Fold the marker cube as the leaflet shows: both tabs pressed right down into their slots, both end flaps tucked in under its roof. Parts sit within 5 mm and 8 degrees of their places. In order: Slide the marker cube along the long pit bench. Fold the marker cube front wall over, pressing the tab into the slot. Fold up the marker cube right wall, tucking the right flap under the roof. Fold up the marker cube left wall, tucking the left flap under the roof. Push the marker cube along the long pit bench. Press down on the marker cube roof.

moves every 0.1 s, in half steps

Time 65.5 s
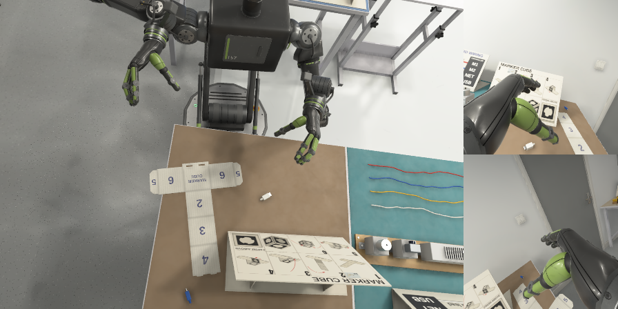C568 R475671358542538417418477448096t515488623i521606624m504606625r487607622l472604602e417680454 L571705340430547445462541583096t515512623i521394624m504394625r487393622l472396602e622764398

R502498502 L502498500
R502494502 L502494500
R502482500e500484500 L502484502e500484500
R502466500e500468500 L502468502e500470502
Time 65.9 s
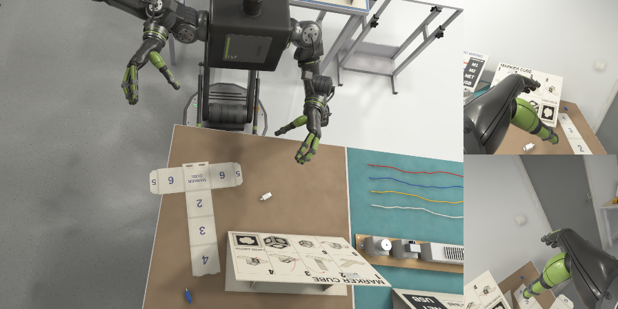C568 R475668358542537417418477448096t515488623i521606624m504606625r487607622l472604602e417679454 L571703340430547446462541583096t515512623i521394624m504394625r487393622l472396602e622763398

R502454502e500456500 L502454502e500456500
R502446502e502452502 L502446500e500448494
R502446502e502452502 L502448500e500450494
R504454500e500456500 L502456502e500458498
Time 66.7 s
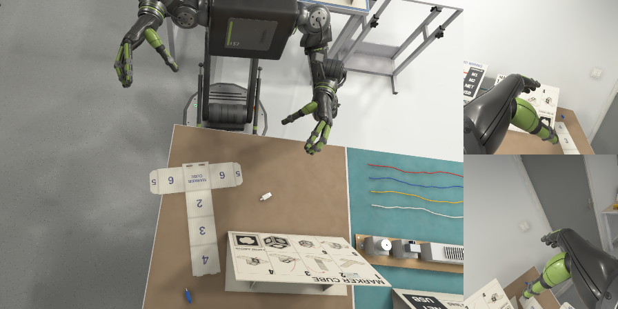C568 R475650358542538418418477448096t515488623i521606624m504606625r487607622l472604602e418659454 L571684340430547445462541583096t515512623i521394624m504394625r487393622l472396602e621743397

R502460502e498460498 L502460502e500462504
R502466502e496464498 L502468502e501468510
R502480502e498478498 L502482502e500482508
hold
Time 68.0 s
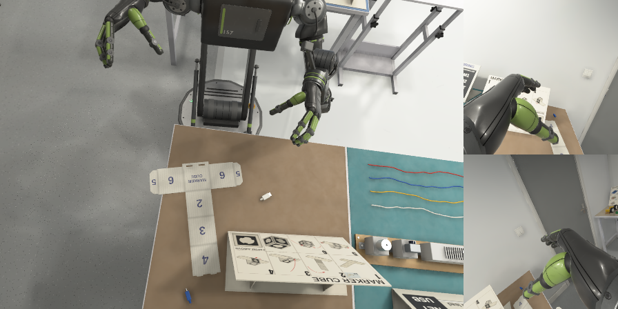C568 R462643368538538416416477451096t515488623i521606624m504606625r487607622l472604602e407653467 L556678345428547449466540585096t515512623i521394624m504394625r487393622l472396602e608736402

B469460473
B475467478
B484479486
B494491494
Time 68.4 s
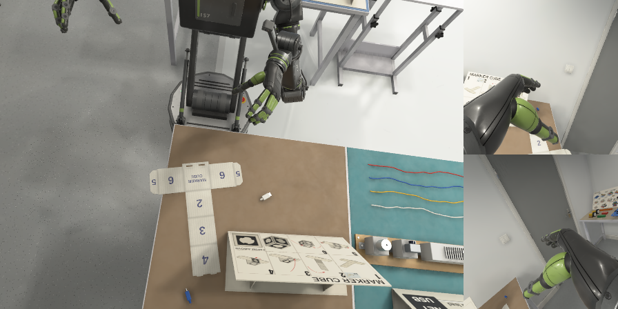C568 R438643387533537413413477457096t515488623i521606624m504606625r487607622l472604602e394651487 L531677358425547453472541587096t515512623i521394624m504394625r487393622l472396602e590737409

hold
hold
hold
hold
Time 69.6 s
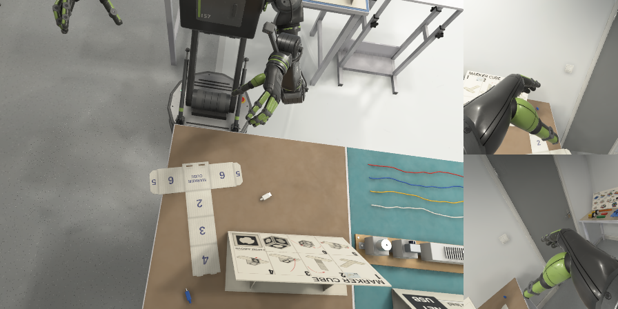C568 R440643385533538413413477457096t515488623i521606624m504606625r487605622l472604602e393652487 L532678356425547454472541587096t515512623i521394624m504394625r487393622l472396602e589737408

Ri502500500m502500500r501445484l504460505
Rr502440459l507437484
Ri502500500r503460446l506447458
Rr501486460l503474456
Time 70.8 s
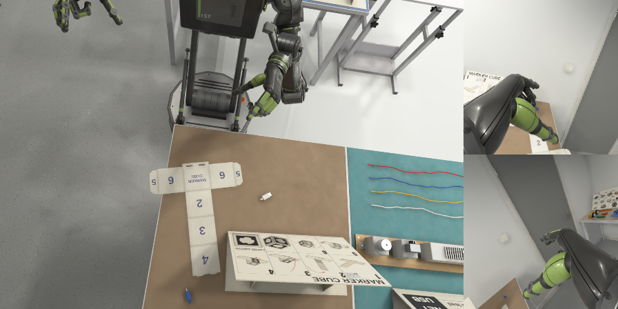C568 R440643385533538413413477457096t515488623i524605624m506606625r490540566l479539560e393652487 L532678356425547454472541587074t515512623i516395624m505452591r489454595l477448600e589737408

Lr501514460l503526457
Lr501502483l501504471
Lr501500496
hold
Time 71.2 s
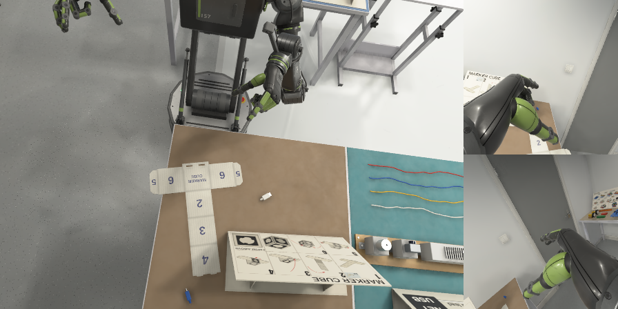C568 R440643385533538413413477457096t515488623i524605624m506606625r490540566l479539560e393652487 L532678356425547454472541587072t515512623i515395624m506457575r490460567l479462561e589737408

Lr500500499
Ll500499499
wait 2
R500498502
R496500499
R491502497502498502500
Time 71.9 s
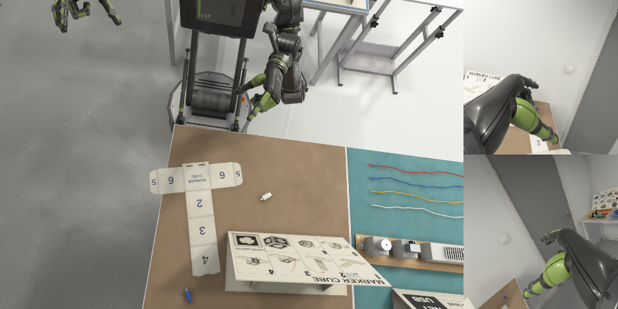C568 R439644385533538413413477457096t515488623i524605624m506606625r490540566l479539560e393653487 L532678356425547454472541587072t515512623i515395624m506457575r490460566l479461560e589737408

R487506496504498501500e497508507
R483508493504496501500e496510511
R478508492506496501500e493514509
R474512490507496503500e491520508
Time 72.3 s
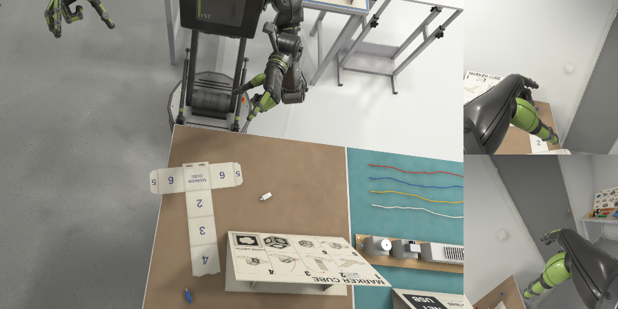C568 R434646383535542416414478453096t515488623i524605624m506606625r490540566l479539560e392655489 L532678356425547454472541587072t515512623i515395624m506457575r490460566l479461560e589737409

R470514489507494503500e491524508
R467518485507492503500e489526508
R465520484505490503500e489530508
R462524482505490503500e489534506
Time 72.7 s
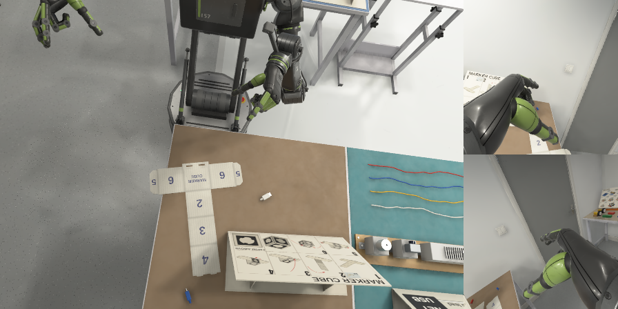C568 R427651380539546420418478447096t515488623i524605624m506606625r490540566l479539560e389661490 L532678356425547454472541587072t515512623i515395624m506457575r490460566l479461560e589737409

R462528480505488503500e489536504
R464532480503486504500e490536502
R464534478501486504500e490540500
R463538474499486504500e489542498
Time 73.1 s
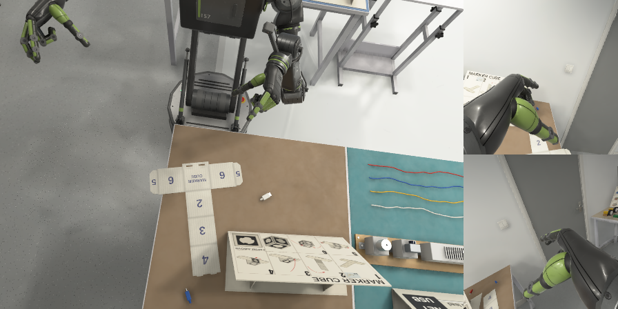C568 R418659375546549426425477438096t515488623i524605624m506606625r490540566l479539560e387669491 L532678356425547454472541587072t515512623i515395624m506457575r490460566l479461560e589737408

R465542472497484507500e490544492
R468546469497484507500e491542485
R473552464495484507500e491548481
R476556457493484507500e492548475
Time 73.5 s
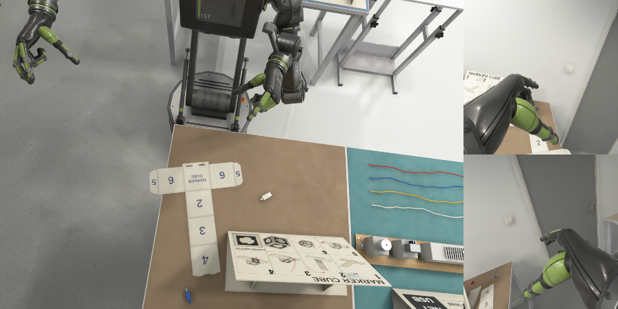C568 R411670367553549431434472430096t515488623i524605624m506606625r490540566l479539560e385679488 L532678356425547454472541587072t515512623i515395624m506457575r490460566l479461560e589737409

R480562453491486506500e493546469
R484570446490488504500e497550462
R493580438492490501500e500552451 Le500500500
R506590428494492499500e502550443
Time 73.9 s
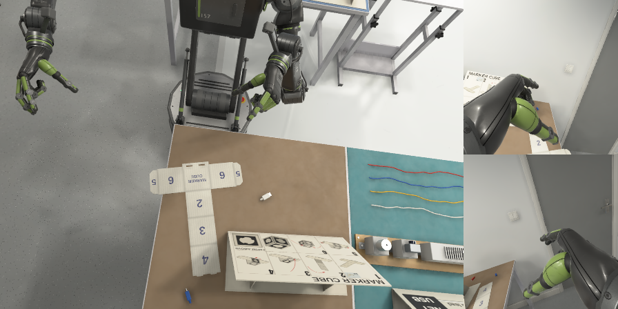C568 R408686354558546433441466426096t515488623i524605624m506606625r490540566l479539560e384690479 L532678356425547454472541587072t515512623i515395624m506457575r490460566l479461560e589737409

R523596421494492499500e509550425
R541608418498490500500e516552418
R559608417500488502500e523544411
R575606420501486504500e529536410
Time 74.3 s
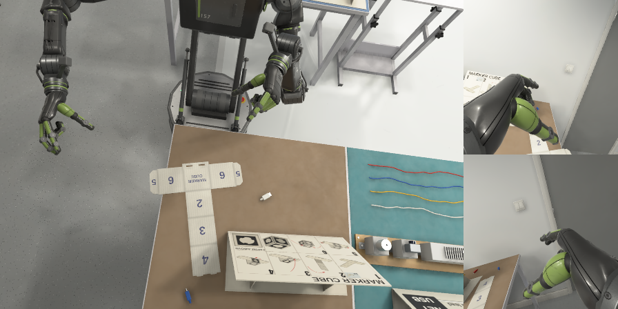C568 R418709336564545438448465422096t515488623i524605624m506606625r490540566l479539560e387701462 L532678356425547454472541587072t515512623i515395624m506457575r490460566l479461560e589737409

R591600425499486508500e536530406
R600594432498484514500e543524409
R605584441495482519500e545514411
R605574449494480523500
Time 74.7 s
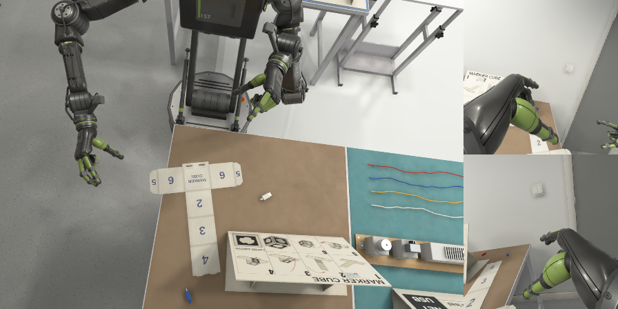C568 R440729321566551445464458417096t515488623i524605624m506606625r490540566l479539560e396705442 L532678356425547454472541587072t515512623i515395624m506457575r490460566l479461560e589737408

R604564456492480526500
R599554462491480528500
R596542469489478530500
R587530473487478533500e558478435
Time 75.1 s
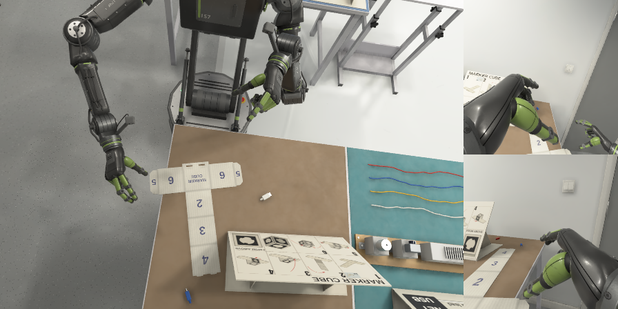C568 R461741313562561452488446416096t515488623i524605624m506606625r490540566l479539560e407704426 L532678356425547454472541587072t515512623i515395624m506457575r490460566l479461560e589737409

R579522478485478533500e558474439
R570514482485478531500e556474450
R562506483483480531500e555476454
R554500484483480531500e552478461
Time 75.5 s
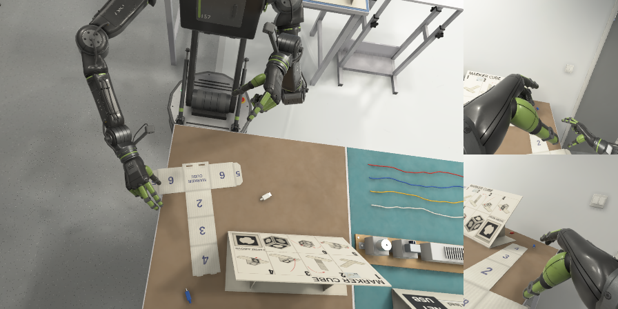C568 R475744308554570453515437424096t515488623i524605624m506606625r490540566l479539560e419699415 L532678356425547454472541587072t515512623i515395624m506457575r490460566l479461560e589737408

R549496487485482529500e549474467
R543492490484484525500e545478470
R535488492486484523500
R529488493487486520500
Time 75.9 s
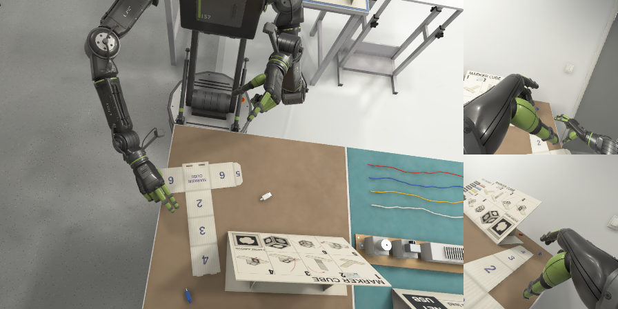C568 R483743306546574452536434434096t515488623i524605624m506606625r490540566l479539560e428694409 L532678356425547454472541587072t515512623i515395624m506457575r490460566l479461560e589737408

R523486494489488516500
R520488497490490514500e528484487
R514490498494494511500
R510492498495496507500
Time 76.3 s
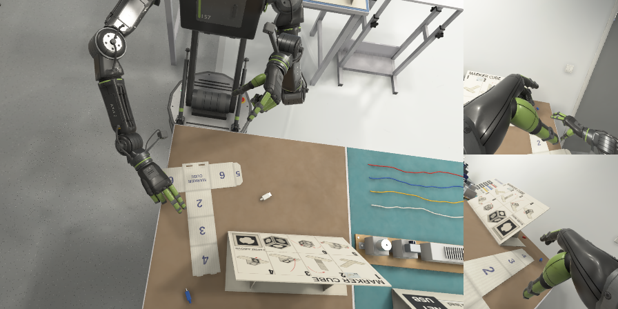C568 R487741304542576450547435440096t515488623i524605624m506606625r490540566l479539560e433690406 L532678356425547454472541587072t515512623i515395624m506457575r490460566l479461560e589737408

hold
hold
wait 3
R501496504
R501494506
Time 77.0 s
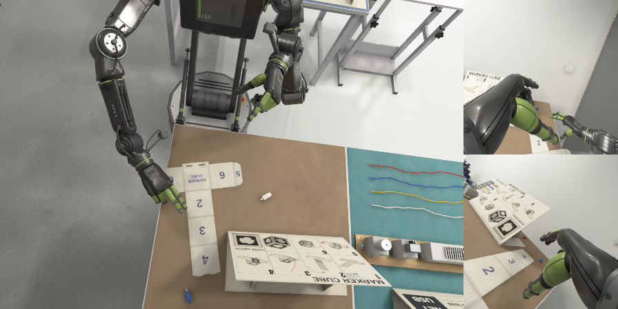C568 R487742304542576450547434441096t515488623i524605624m506606625r490540566l479539560e434690406 L532678356425547454472541587072t515512623i515395624m506457575r490460566l479461560e589737408

hold
hold
hold
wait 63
L497504492500500498500
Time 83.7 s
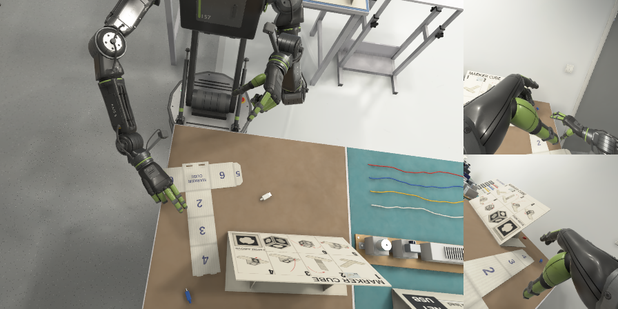C568 R487741304542576450547434441096t515488623i524605624m506606625r490540566l479539560e433690406 L532678356425547454472541587072t515512623i515395624m506457575r490460566l479461560e589737408

L492512479497502494500
L489526457494502491500
L485540438493502485500
L480560422490504477500
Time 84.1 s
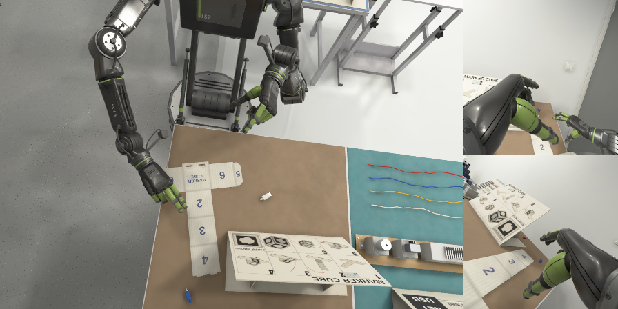C568 R487741304542576450547434441096t515488623i524605624m506606625r490540566l479539560e433690406 L530684347427551453476545586072t515512623i515395624m506457575r490460566l479461560e590738410

L479574416487504472500
L482586418485502470500
L487592423484502468500
L490598431486502464500
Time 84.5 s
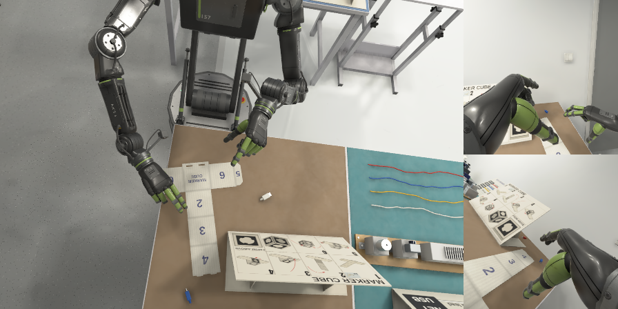C568 R487741304542576450547434441096t515488623i524605624m506606625r490540566l479539560e433690406 L526702329438561450490557581072t515512623i515395624m506457575r490460566l479461560e592741413

L493602436485502462500
L494608442487504460500
L497608448487504458500
L499598458489506459500
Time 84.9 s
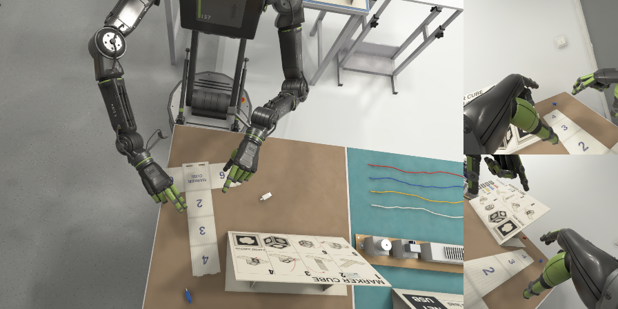C568 R487741304542576450547434441096t515488623i524605624m506606625r490540566l479539560e433690406 L525726315457571445511565575072t515512623i515395624m506457575r490460566l479461560e593741413

L500582465489506461500
L500556478490506465500
L500532488493506473500
L499514496495504485500
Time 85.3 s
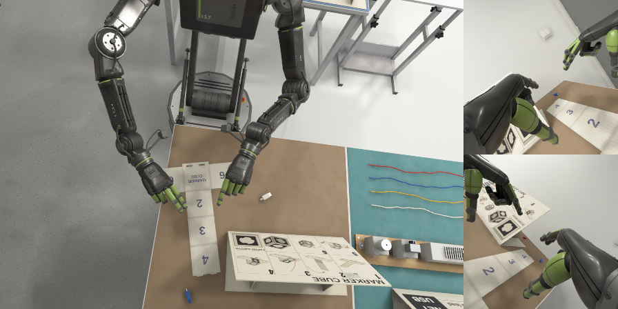C568 R487741304542576450547434441096t515488623i524605624m506606625r490540566l479539560e433690407 L526740309473576441531565570072t515512623i515395624m506457575r490460566l479461560e594739411

hold
hold
hold
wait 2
L501494504
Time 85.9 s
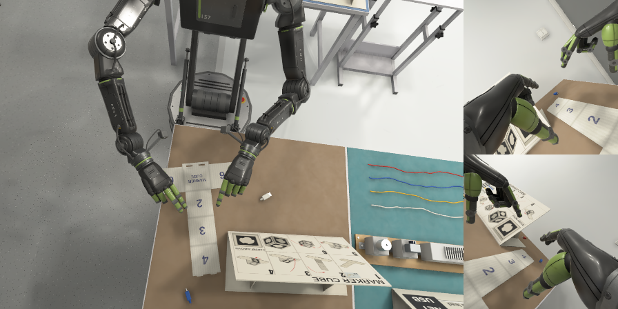C568 R487741304542576450547434441096t515488623i524605624m506606625r490540566l479539560e433690406 L526741309474576441533565569072t515512623i515395624m506457575r490460566l479461560e594739411

hold
L501496504
hold
hold
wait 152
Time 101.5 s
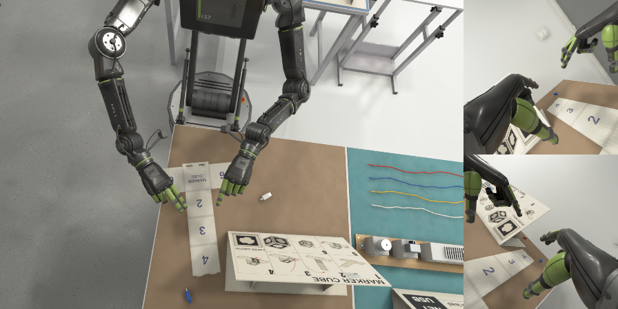C568 R487741304542576450547434441096t515488623i524605624m506606625r490540566l479539560e433690406 L526740310474576441533565569072t515512623i515395624m506457575r490460566l479461560e594739411

R504520499500498502500 L500522498500498500500e496502501
R507544495 L501548496e491510506
R511560492500496502500e545562490 L503566493502498502500
R510558490500496502500e550568495 L501568492
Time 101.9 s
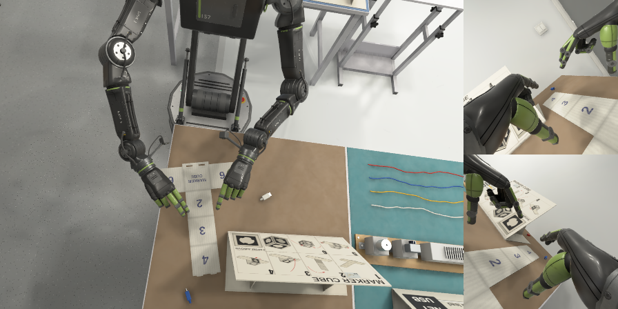C568 R489751302542576451550435442096t515488623i524605624m506606625r490540566l479539560e439697405 L526751308474577441531564570072t515512623i515395624m506457575r490460566l479461560e593741413

R505546495e542554499 L501554496
R502528502e526536499 L500536502
R501514504e517524503 L500518502
R499512506e511520502 L501514504
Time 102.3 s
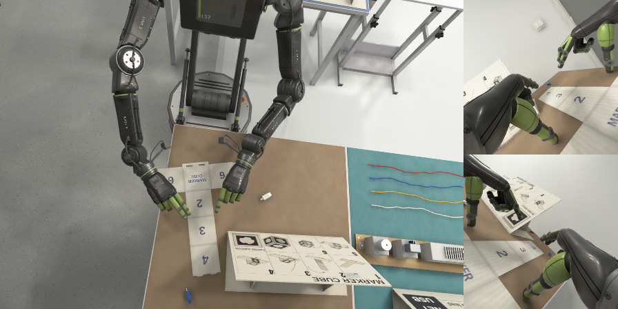C568 R489757302542577451550436442096t515488623i524605624m506606625r490540566l479539560e445705405 L526759308474577441531564570072t515512623i515395624m506457575r490460566l479461560e590743415

R498508513500502500500e489508506 L501508508
R498506525 L499504516
R499506541500504500500 L499502529502504500500
R497504555500506500500t503495499 L499502543502506500500t502504499
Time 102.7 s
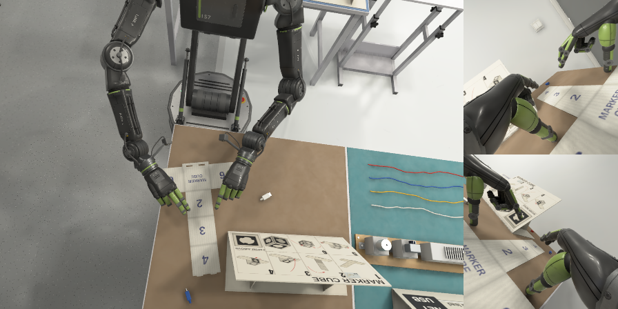C568 R489758307541577450549436441096t512494625i524605624m506606625r490540566l479539560e437705407 L526759312473577442533564570068t514509624i515395624m506457575r490460566l479461560e592745417

R499504565500506500500t504492498 L499500551500506500500t502505499
R499504567500506500500t505491497 L497500553500508500500t502506498
R499506567502508500500t505490497 L497500553500508500500t502506498
R499506565502506500500t505490497 L499502553500508500500t501506498
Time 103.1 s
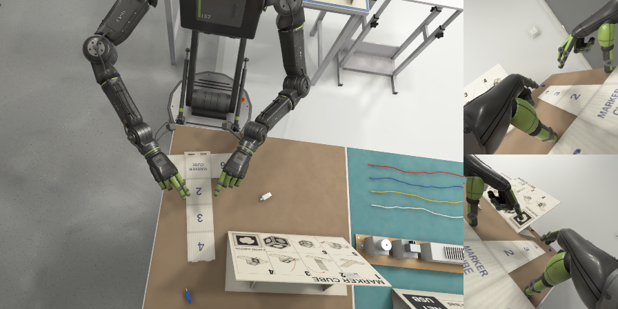C568 R489758320538577448546436438096t514492624i524605624m506606625r490540566l479539560e421713418 L526759323470577443536564567070t515510623i515395624m506457575r490460566l479461560e598747423

R499506565502506500500t506489497 L499502553500506500500t501506498
R499506565500506500500 L499502553500506500500
R497506565500506500500t504489496 L497502553500508500500
R497508565500508500500t503489496 L499502553502508500500t502506498
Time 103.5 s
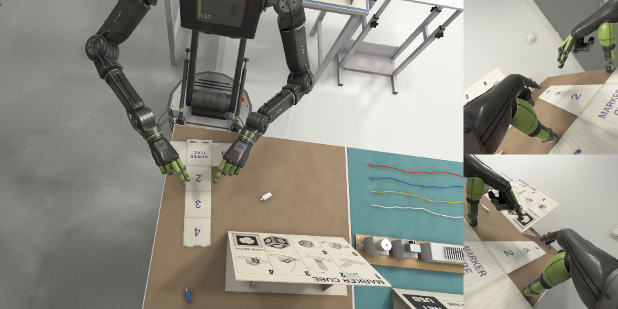C568 R488757333535577446543436437096t516489624i524605624m506606625r490540566l479539560e415730433 L525759334467576445540564565071t515511623i515395624m506457575r490460566l479461560e603749429

R499508565500508500500t502489496 L497502553502508500500
R499508565502508500500 L497502553500508500500t502506498
R497508563502506500500t503489496 L497502553500508500500t503506498
R497508563500506500500 L499502551500506502500
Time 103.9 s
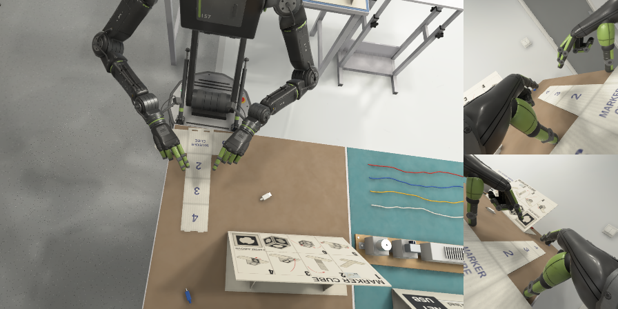C568 R487757345532576444540436435096t515489623i524605624m506606625r490540566l479539560e415741446 L525759345464577447544564563072t516512623i515395624m506457575r490460566l479461560e608750435

R499508563500508500500t504489496 L499502551502506502500t504505498
R498508561502508500500 L498504547502506500500
R498508549t504488496 L496504537500506500500t502503498
R498506533500504500500t502503500i500493501m500494500 L498502525t499503498
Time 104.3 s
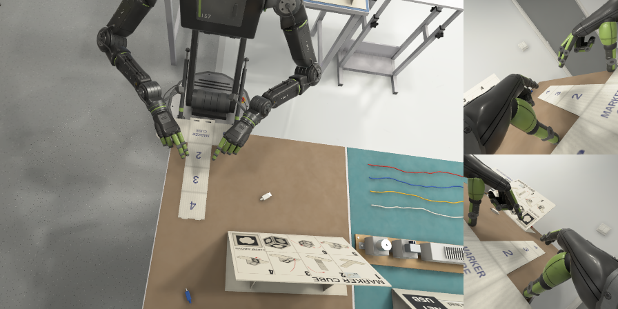C568 R486757355530576443537436433096t515489623i524605624m506606625r490540566l479539560e416747457 L525759353462577448546564561072t517512622i515395624m506457575r490460566l479461560e612750440

R496496513498504498500t500514501i500485501m500488500 L498500513500502500500t501503498
R493480497496502499500t500515501i500486501m500488500 L499496504t499503498
R487460482490502500500t500515501i500489500m500488500 L498488500t501503499
R477450474488504500500t500513500i500489500m500488500 L496482501t499502500
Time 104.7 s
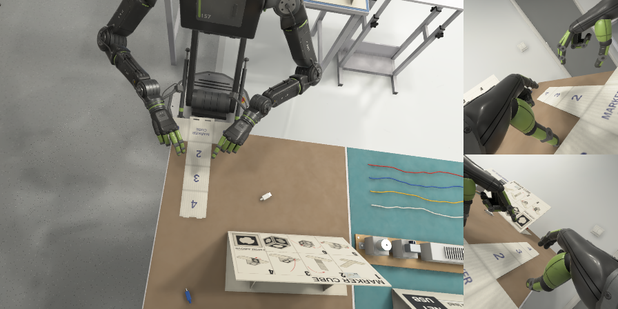C568 R484752354529574439535432435070t515505625i524589626m506592625r490540566l479539560e416747458 L524758354462577449546564561075t517515621i515395624m506457575r490460566l479461560e612750440

R466452465488510500500t500512500i500489500m500488500 L494478503t500498502
R456456457490512502500t500512500i500489500m500488500 L493478505
R456462455495514497500t500511500i500488500m500488500 L489482508t502497502
R460468456502516489500t500509500i500495500m500488500 L486488513
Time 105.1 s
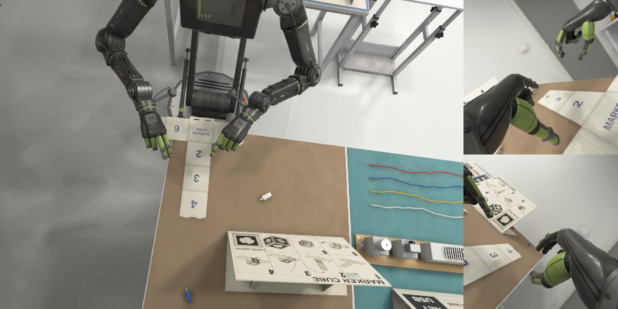C568 R474744344524570433528429436041t515519625i524574626m506576625r490540566l479539560e415745454 L522754355462577449546564561073t517513623i515395624m506457575r490460566l479461560e611750439

R480484465516516475500t500502500i500494500m500495500 L485492519t500499501
R496494474526516461500t500502500m500496500 L484496525t497499500
R504502479533516454500t500502499i500496499 L482500525
R507504481534518451500t500510498i499494499m500495499r500501498l500500498 L482500525t498500500
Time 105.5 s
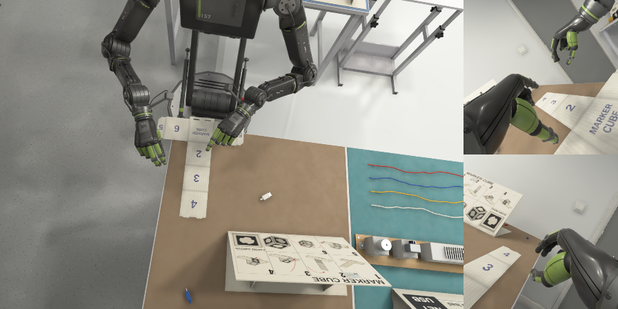C568 R474743338538573444500439420032t515523624i524570625m506571625r490540566l479539560e421747449 L518754359462577449546564561071t515512623i515395624m506457575r490460566l479461560e609753441

R504506479536518451500t500502500i500498500m500499500r500501500l501500500 L482500525
R504508479536518451500t500499501i500501501r500500501 L482500525
R505506481536518451500l500500501 L482498523e489508508
R505506481536518451500i500502500 L482498525
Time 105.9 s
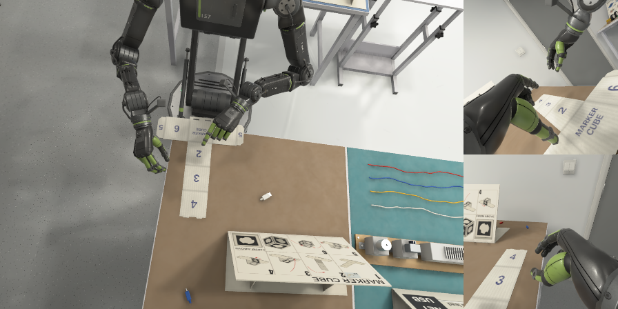C568 R475745334559568457471469410031t515524625i524569626m506570625r490540566l479539559e430750444 L515754364462577448546564561072t515512623i515395624m506457575r490460566l479461560e606755443

R504506479538520451500t500499500 L482498525
R505508481538520451500 L482500525
R505508481540520450500 L482500525
R505510481540520450500 L480500526
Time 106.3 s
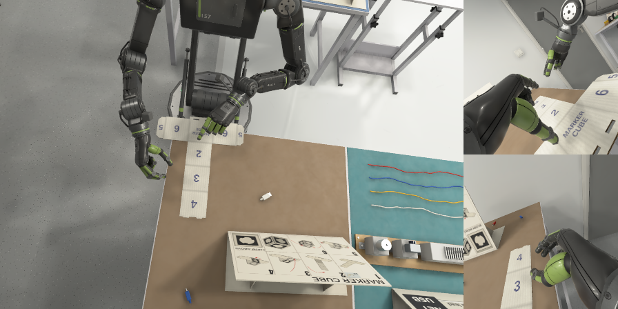C568 R477747329577553465453511412032t515523625i524570625m506570625r490540566l478539560e438750438 L511754370462577449546564561072t515512623i515395624m506457575r490460566l479461560e602758446

R505510483542520450500 L482498523
R505510483544522450500e519486470 L482498523
R507510483544522450500e507480470 L482500525
R507510483546522449500e501478471 L480500526
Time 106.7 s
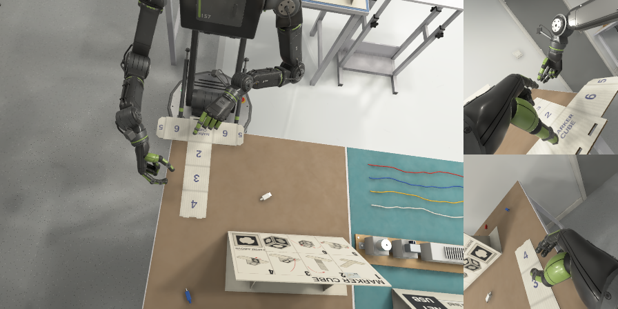C568 R478749325589531466454555431032t515523625i524570625m506570625r490540566l478539560e442748432 L506755375462577449546564561072t515512623i515395624m506457575r490460566l479461560e598760450

R507508484548522447500e501476471 L482498525
R507510484550524447500e495474472 L482500525
R507510484551524444500e496474474 L484498523
R505510485551524444500e498476476 L487498519
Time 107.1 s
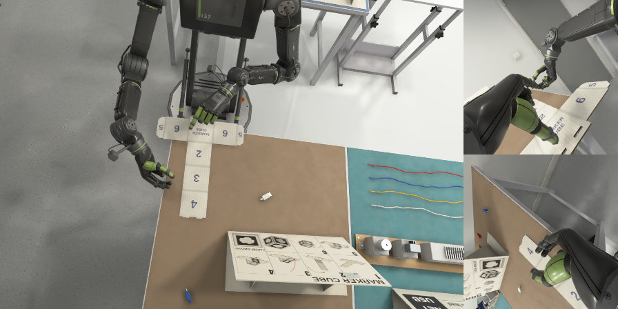C568 R480750321590507458477591465032t515523625i524570625m506570625r490540566l478539560e442742427 L503755379462577449546564561072t515512623i515395624m506457575r490460566l479461560e595762453

R506508489544522450500 L490498514
R507506493535518457500 L493500509
R506502497520510474500
R502498500507502493500 L501498504
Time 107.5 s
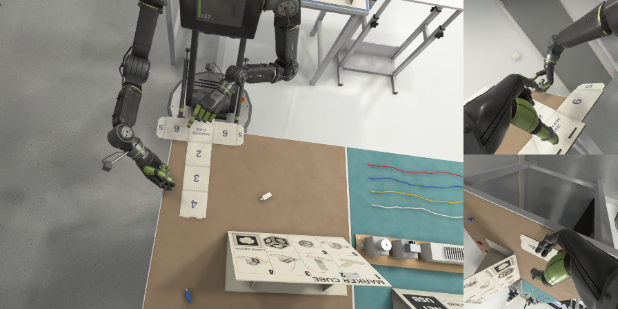C568 R481751319585494448499599487032t515523625i524570625m506570625r490540566l478539560e444740424 L502755381462577449546564561072t515512623i515395624m506457575r490460566l479461560e593763455

hold
hold
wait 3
R500496500 L502500500
hold
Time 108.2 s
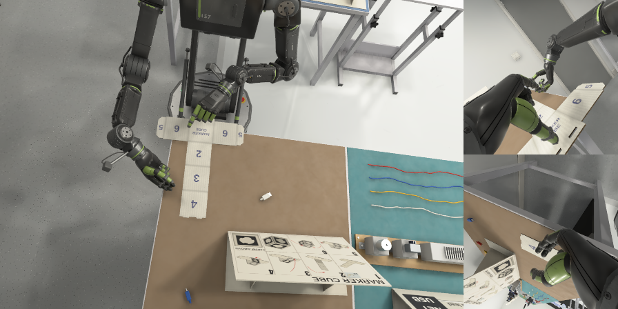C568 R481751319586494449499599487032t515523625i524570625m506570625r490540566l478539560e444740423 L502755381462577449546564561072t515512623i515395624m506457575r490460566l479461560e593763455

hold
R502498502
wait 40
L496502503500498500500
L490508504500496500500
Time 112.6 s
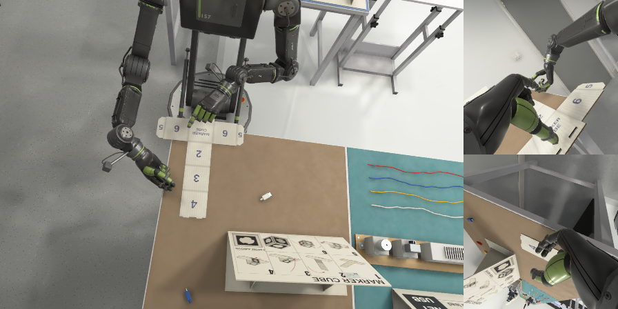C568 R481751319586494449499599487032t515523625i524570625m506570625r490540566l478539560e444740423 L502755381462577448546564561072t515512623i515395624m506457575r490460566l479461560e593763455

L489512504500496500500
L492512503500496500500
L496510503
L498508502
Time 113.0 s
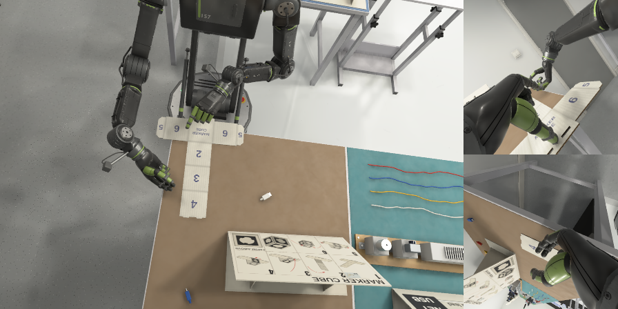C568 R481751319586494449499599487032t515523625i524570625m506570625r490540566l478539560e444740423 L500758381463577448544564563072t515512623i515395624m506457575r490460566l479461560e589765458

L501508504
L501508504
L502508502
L502506502
